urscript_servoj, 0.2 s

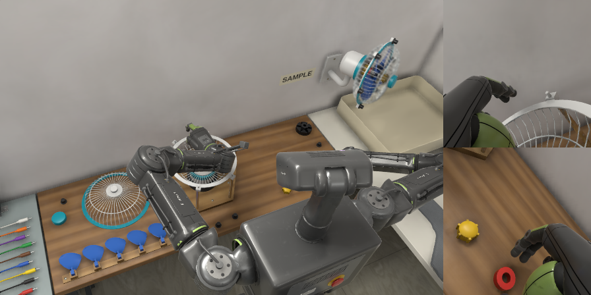R joints 92 89 -121 128 48 -35 38, 369 -323 35, 0 0 -100, 94 34 0, 51, tips 15 14 124, 23 80 125, 6 80 125, -10 40 66, -21 39 59. L joints 101 14 -123 100 24 -78 121, 597 36 142, 51 4 -86, -85 -13 -51, 96, tips 23 24 118, 21 -106 124, 4 -106 125, -10 -43 56, -22 -42 51. Torso joints 402. Base. Camera -282 402 1222, 58 -31 -76, -41 -91 6
servoj([1.6069, 1.5586, -2.1126, 2.2276, 0.8335, -0.6077, 0.6622]) # right
rq_move(120) # right
set_thumb([0.015, 0.014, 0.124]) # right
set_index([0.023, 0.080, 0.125]) # right
set_middle([0.006, 0.080, 0.125]) # right
set_ring([-0.010, 0.040, 0.066]) # right
set_little([-0.021, 0.039, 0.059]) # right
servoj([1.7542, 0.2417, -2.1385, 1.7539, 0.4257, -1.3605, 2.1153]) # left
rq_move(0) # left
set_thumb([0.023, 0.024, 0.118]) # left
set_index([0.021, -0.106, 0.124]) # left
set_middle([0.004, -0.106, 0.125]) # left
set_ring([-0.010, -0.043, 0.056]) # left
set_little([-0.022, -0.042, 0.051]) # left
set_torso([0.402])
set_base([0.000, 0.000, 0.0000])

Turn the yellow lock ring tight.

servoj([1.6059, 1.5536, -2.1134, 2.2285, 0.8256, -0.6099, 0.6719]) # right
rq_move(119) # right
set_ring([-0.010, 0.040, 0.067]) # right
servoj([1.7362, 0.3266, -2.1618, 1.9165, 0.2759, -1.4697, 2.2350]) # left
set_thumb([0.020, 0.031, 0.114]) # left
set_middle([0.004, -0.107, 0.125]) # left
set_little([-0.021, -0.041, 0.051]) # left
set_torso([0.403])
set_base([0.000, 0.000, -0.0002])
